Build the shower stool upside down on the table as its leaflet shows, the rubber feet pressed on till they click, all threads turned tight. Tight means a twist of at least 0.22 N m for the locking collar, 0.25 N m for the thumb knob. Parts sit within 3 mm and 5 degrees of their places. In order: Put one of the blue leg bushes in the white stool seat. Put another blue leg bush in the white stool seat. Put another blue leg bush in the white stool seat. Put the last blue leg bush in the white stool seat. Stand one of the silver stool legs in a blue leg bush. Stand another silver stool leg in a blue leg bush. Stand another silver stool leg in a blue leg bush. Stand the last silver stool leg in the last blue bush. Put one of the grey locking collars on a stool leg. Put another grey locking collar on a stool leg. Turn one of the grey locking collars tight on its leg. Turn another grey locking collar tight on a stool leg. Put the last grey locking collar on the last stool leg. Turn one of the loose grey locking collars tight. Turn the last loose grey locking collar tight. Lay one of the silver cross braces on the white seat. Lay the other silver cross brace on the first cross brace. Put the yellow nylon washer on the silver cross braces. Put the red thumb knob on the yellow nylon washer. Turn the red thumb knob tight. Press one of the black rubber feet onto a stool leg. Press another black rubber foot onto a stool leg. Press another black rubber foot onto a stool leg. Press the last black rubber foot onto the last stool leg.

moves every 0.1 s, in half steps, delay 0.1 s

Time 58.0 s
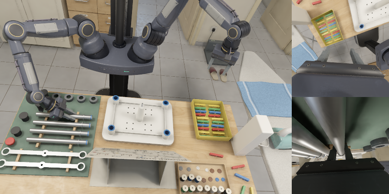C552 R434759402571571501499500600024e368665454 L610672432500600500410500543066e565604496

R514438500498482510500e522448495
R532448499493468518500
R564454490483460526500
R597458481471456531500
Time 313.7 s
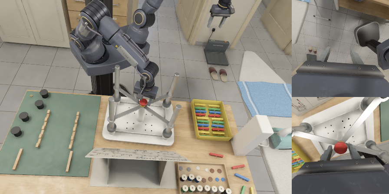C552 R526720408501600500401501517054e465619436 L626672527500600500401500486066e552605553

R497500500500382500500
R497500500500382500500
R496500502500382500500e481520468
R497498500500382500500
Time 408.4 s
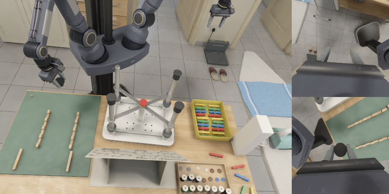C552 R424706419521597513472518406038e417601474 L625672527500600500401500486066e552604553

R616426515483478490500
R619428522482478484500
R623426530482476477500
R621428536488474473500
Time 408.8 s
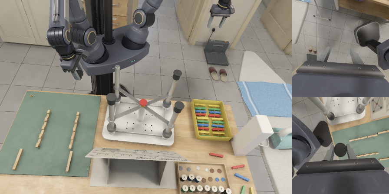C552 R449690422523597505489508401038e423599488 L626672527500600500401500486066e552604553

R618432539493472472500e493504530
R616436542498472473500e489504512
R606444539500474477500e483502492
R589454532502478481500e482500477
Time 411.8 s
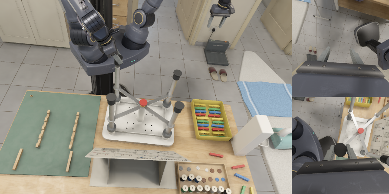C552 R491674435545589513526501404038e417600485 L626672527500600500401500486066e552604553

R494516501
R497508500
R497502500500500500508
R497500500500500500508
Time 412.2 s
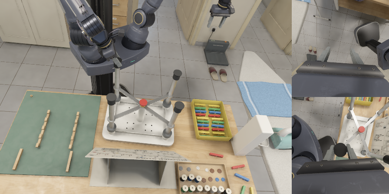C552 R491677435545588513526501404040e417600484 L626672527500600500401500486066e552604553

R497500500500500500508
R499502502500500500508
R499504502500500500508
R497504500
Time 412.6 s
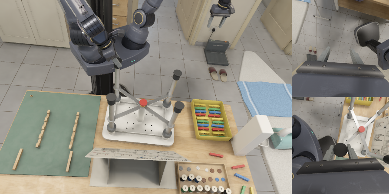C552 R491678435545589513526501404042e417600484 L626672527500600500401500486066e552604553

R496504502500500500508
R496506502
R497506500
R497506500500500500508
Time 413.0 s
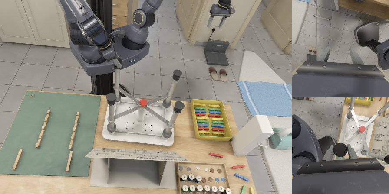C552 R491679435545588513526501404043e417600483 L626672527500600500401500486066e552604553

hold
hold
hold
R497508500500500500490
R497518500
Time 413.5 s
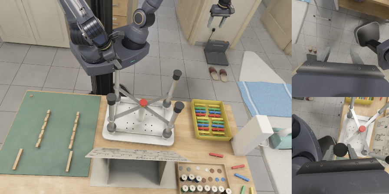C552 R491680435545588513526501404043e417600483 L626672527500600500401500486066e552604553

R497522500
R497520500
R497518500
R497516500
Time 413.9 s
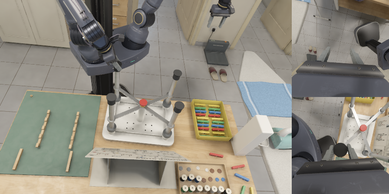C552 R491684435545588514526502404043e416600480 L626672527500600500401500486066e552604553

R497518500
R497524500
hold
hold
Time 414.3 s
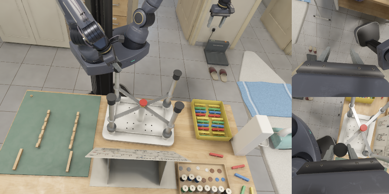C552 R491685435545588513526501404043e416600479 L625672528500600500401500486066e552604553

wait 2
R496516499
R496508499
R496500499
R496494499
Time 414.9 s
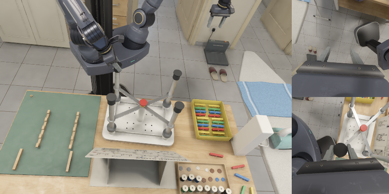C552 R491685435545588513526501404043e416600479 L626673528500600500401500486066e552604553

hold
R496492502
hold
hold
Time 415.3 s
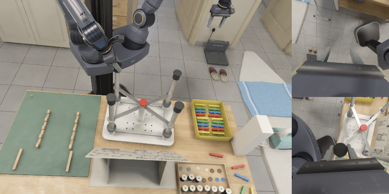C552 R491685435545588513526501404043e416600480 L626672527500600500401500486066e552604553

R496492502500500500518
hold
hold
hold
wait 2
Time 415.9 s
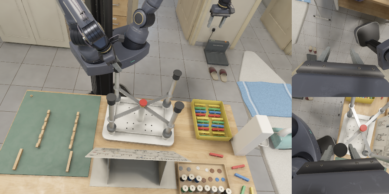C552 R491684435545588513526501404060e416600480 L626672527500600500401500486066e552604553

hold
hold
hold
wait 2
R499478502
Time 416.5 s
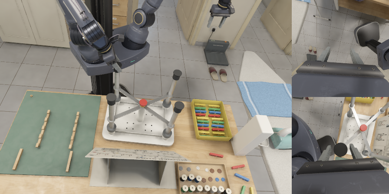C552 R491684435545588513526501404061e416600480 L626672527500600500401500486066e552604553

R492458497e510496530
R462460481
R428480463
R408492453
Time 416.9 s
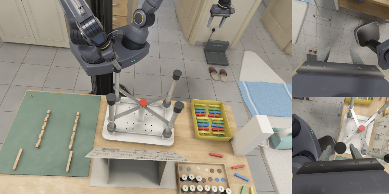C552 R488678434545589513526501404061e418600485 L626672527500600500401500486066e552604553

R407496450
R416496455
R432496464
R451500476
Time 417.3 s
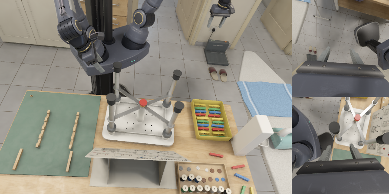C552 R469676424545588513526501404061e419599486 L625672527500600500401500486066e552604553

R465502484
R482502491
hold
hold
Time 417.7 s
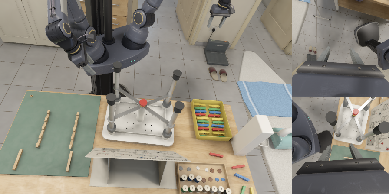C552 R462677420545588513526501404061e419599484 L625672527500600500401500486066e552604553

hold
hold
hold
hold
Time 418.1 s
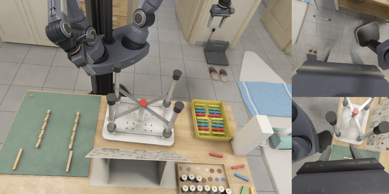C552 R462677420545588513526501404061e419599484 L626672527500600500401500486066e552604553

hold
hold
hold
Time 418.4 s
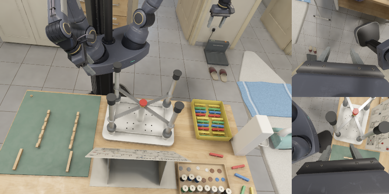C552 R462677420545588513526501404061e419599484 L626672527500600500401500486066e552604553

hold
hold
hold
hold
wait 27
done
